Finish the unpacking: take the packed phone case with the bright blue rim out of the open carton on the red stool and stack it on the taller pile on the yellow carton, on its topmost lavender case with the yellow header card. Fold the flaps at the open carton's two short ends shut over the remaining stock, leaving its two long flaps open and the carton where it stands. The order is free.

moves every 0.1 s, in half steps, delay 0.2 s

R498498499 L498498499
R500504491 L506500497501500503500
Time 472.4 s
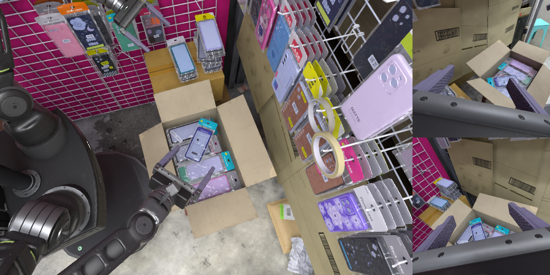C570 R493692304544550575584505447110e407616205 L459695418575550456441522423110e365614392

R504512480496498498500 L519502490501498507500
R509524462491494500500 L539506477502492514500
R514540439483492502500 L558512467504486522500
R518550428478490504500 L570520458505480525500
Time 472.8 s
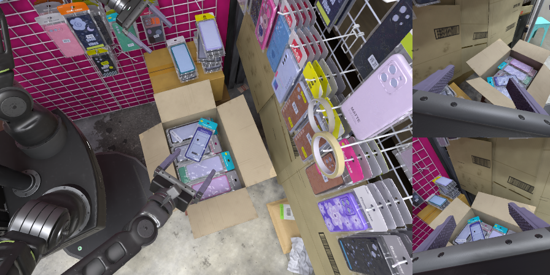C570 R494694301543551574585504448110e407616205 L462696417574553458441520422110e366614392

R517552430473488508500 L571528451507474526500
R516552436469486511500 L564534450507470522500
R515554440469486511500 L556538450508468515500
R517554437471484507500 L548542451508466511500
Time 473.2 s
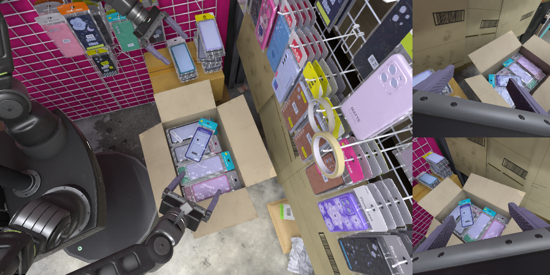C570 R497704286535565567589499455110e410609216 L477701407568567471451512414110e371611387

R520554432475482505500e580486628 L541542452507466508500
R524558429479482500500 L534544452505466507500
R524566429485482494500 L530544450506464505500
R526566430492482489500 L528546451505462503500
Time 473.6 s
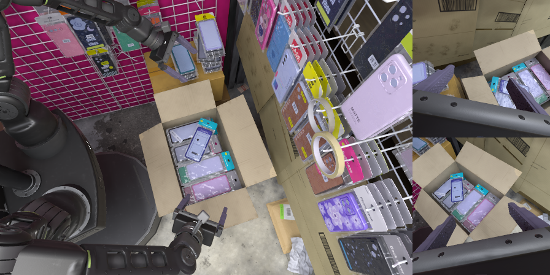C570 R502717272523580556594496467110e424603240 L488711396567574491473513405110e377609381

R527564431497482485500 L522546453504464500500
R529564436498484483500 L517550455504464500500
R529564441499486481500 L514550456503464499500
R525554452500488482500 L512550456502462496500
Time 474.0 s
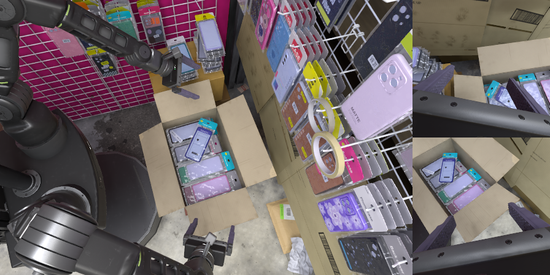C570 R508731257522581555597486481110e443611249 L494721386565575512500516401110e388610373

R518538469500492487500 L508550459502462496500
R508520484500496491500 L506550458500464496500
L503552459500464496500
L501552460498464495500e557544447
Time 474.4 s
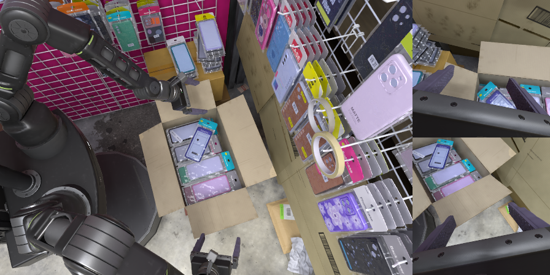C570 R513742248526578557596476489110e455623245 L497733376560574531528517406110e402616364

L499554459498464495500e554548445
L497554462498464495500e548554451
L497554462497466494500e544556455
L495554461497466494500
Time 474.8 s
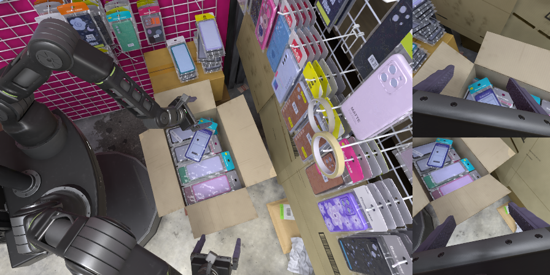C570 R513743248527577557596475489110e456624244 L497745367552572546554514417110e414625353

L493556462497464494500
L489558465494464495500
L488558467493466492500
L488558467493466492500
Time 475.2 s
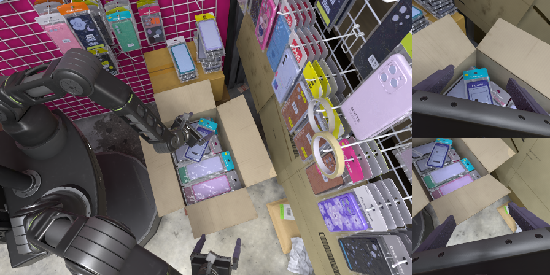C570 R513743248527577557596475489110e456624244 L496758359541572557575509434110e423638343

L487556468495468493500
L488548476494474495500
L490532484496482495500
L493516492497490496500
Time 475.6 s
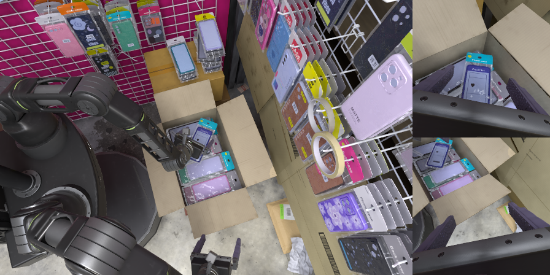C570 R513743248527578557596475489110e456624244 L494771352529572562589502455110e429653336

hold
hold
L499498502
hold
hold
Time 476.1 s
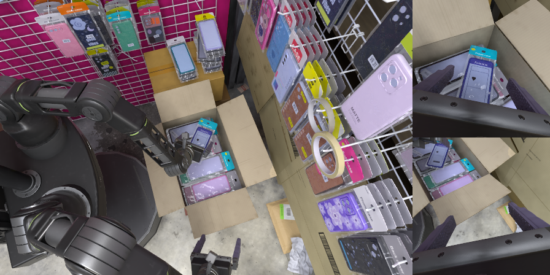C570 R513743248527577557596475489110e456624244 L493774350527573563592500461110e430658335

hold
R497496501
L497496501
hold
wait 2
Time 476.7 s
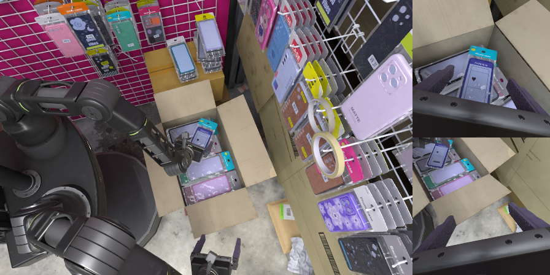C570 R513742248527577557596475489110e455623244 L493774350527573563592500461110e430658335

L500508509
L503520515
L502534517
L502542514500500500494
L501542512
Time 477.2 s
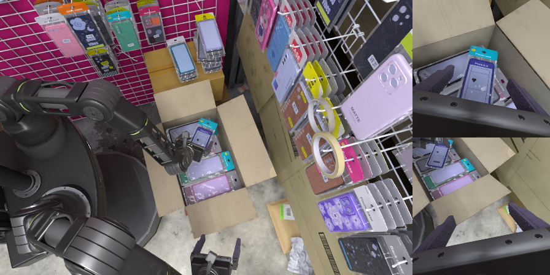C570 R513742248527577557596475489110e455623244 L493776352527573563592500461110e430660335

L499534506
L499528502500500500496
L497522501
L497514501
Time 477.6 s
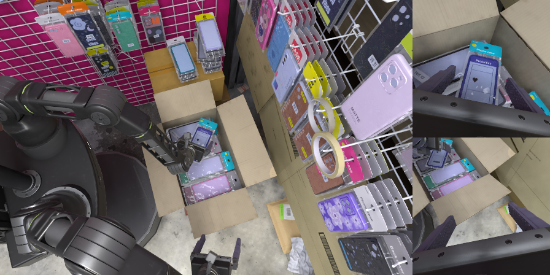C570 R513742248527578557596475489110e455623244 L494785354526573563592500461104e431668335

L500506500
L500502500
hold
L497498501498500499494
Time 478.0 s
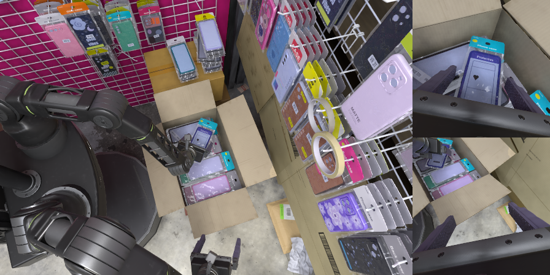C570 R513742248527577557596475489110e455623244 L494789354526573563592501461102e431671335

hold
hold
hold
L500498500500500500494
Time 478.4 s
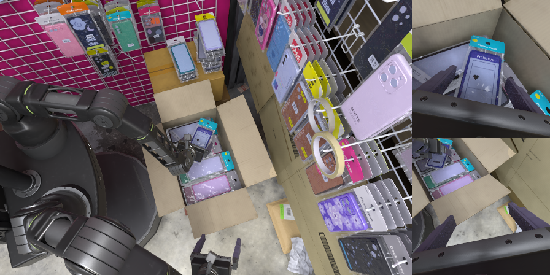C570 R513742248527577557596475489110e455623244 L494789354526573563592500461102e431671335

hold
L497498501500500500494
hold
hold
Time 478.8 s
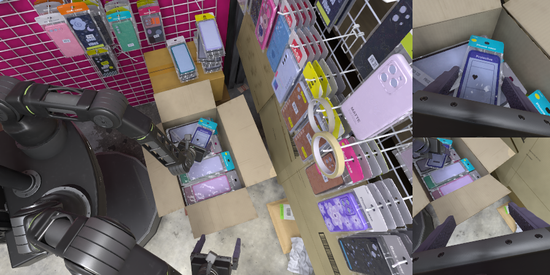C570 R513742248527577557596475489110e455623244 L494789354526573563592500461090e431671335

L497490501
L497478501500500500494
L500452500
L499426502
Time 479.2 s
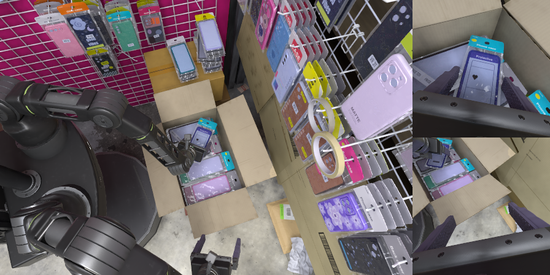C570 R513742248527577557596475489110e455623244 L494788354526573563592500461089e431670335

L498406504e488422510
L498398508
L500398518
L500404525
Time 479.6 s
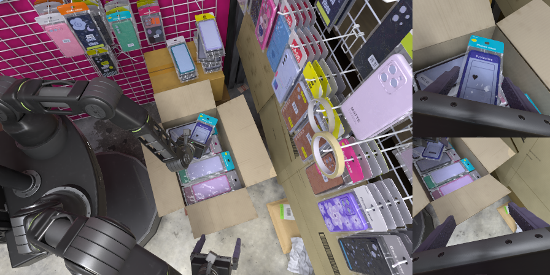C570 R513742248527577557596475489110e456623244 L494774354527573563592500461089e430657337

L500428525
L500454522
R497498501 L498476512
hold
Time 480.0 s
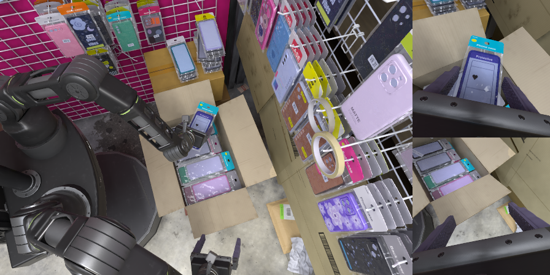C570 R513742248527577557596475489110e456623244 L494754359526574562592500461089e425642343

hold
L499500502
hold
hold
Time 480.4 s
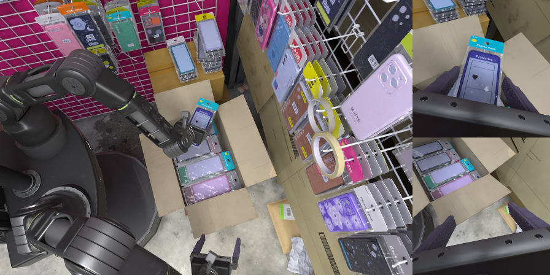C570 R513742248527577557596475489110e456623244 L494751360526573563592501461089e424640344

hold
hold
L497500501
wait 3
L497486510
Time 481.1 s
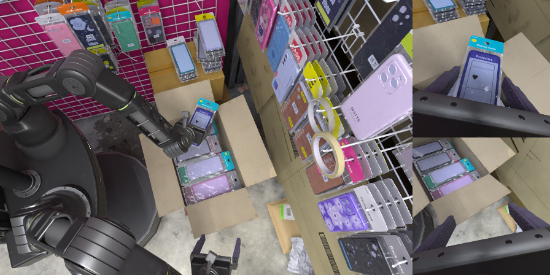C570 R513742248527577557596475489110e455623244 L494752360526573563592500461089e424640344

L499472524
L502456548500498500500
L503444572500496500500
L503442585500494500500
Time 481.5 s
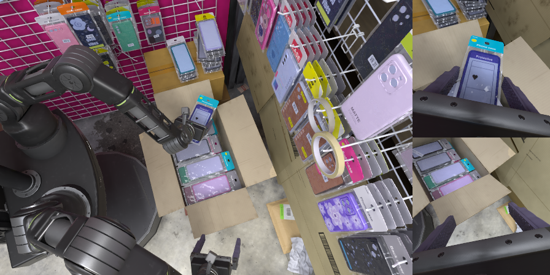C570 R513742248527577557596475489110e456623244 L495748364526573563592500461089e423638345

L504444592501492498500
L505450598501492498500
L505456602500494500500
L504462604500494500500
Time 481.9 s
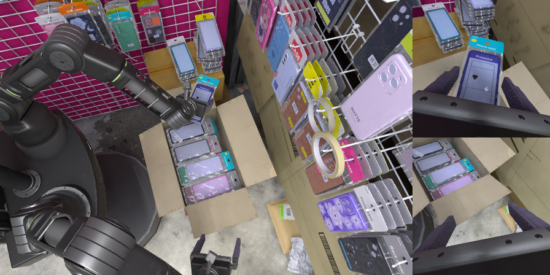C570 R513742248527577557596475489110e456623244 L496736383523573564594500466089e418631355

L504466604501492498500
L504472604501492498500
L505476607500492500500
L505482607500492500500
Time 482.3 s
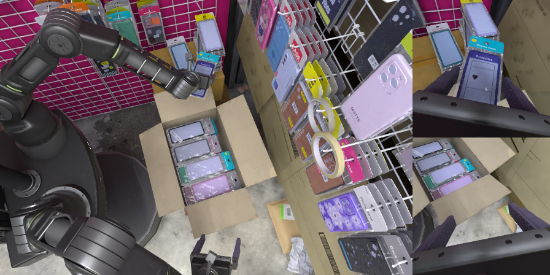C570 R513742248527577557596475489110e456623244 L497728406520573565596500471089e415629365

L505488607501492498500
L504492608501494498500
L504496608501494498500
L504506608501494498500
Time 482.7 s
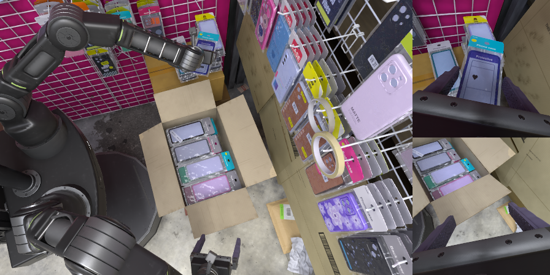C570 R513742248527577557596475489110e456623244 L499725429515573566597500477089e414634374

L506514605501494498500
L504522595
L504530583501498498500
L503532563
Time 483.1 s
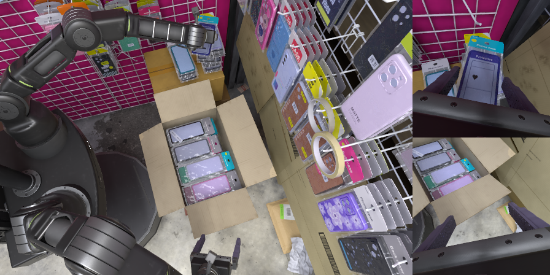C570 R513742248527577557596475489110e456623244 L500727453512573567598500482089e416645382

L502532544502498501500
L500528525
L500524513501500498500
L501514507
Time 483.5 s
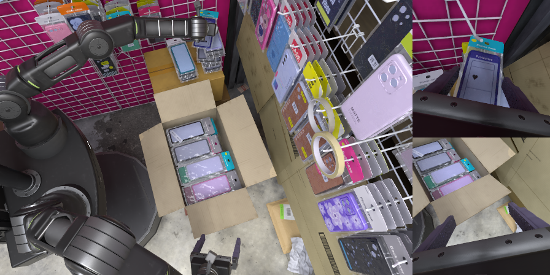C570 R513742248527578557596475489110e455623244 L501734465511573567599501483089e418660386

L498506504500500500521
L497502501
hold
hold
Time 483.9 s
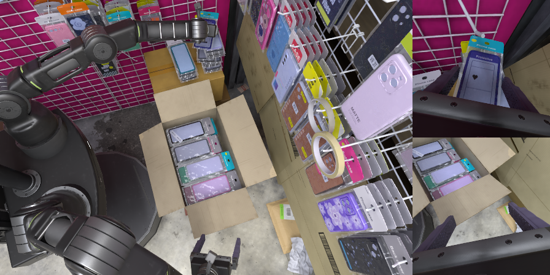C570 R513742248527577557596475489110e455623244 L501737467511573567599500483089e419665387

hold
L498498499
hold
hold
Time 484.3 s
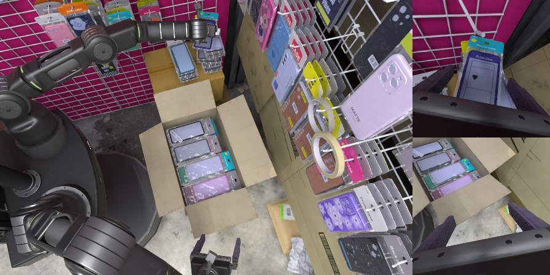C570 R513742248527577557596475489110e456623244 L501737467511573567599500483110e419666387

hold
hold
L496498498
hold
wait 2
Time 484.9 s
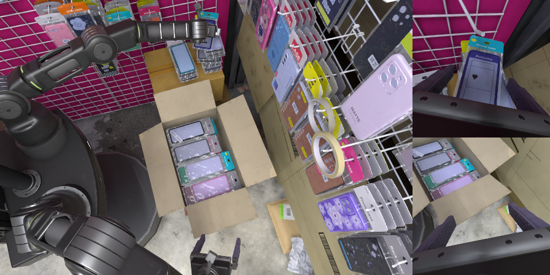C570 R513742248527577557596475489110e456623244 L501737467511573567599500483110e419666387

L496488495
L494474490
L487454473497504496500
L479440450493508496500e467388498
L472434433495514502500
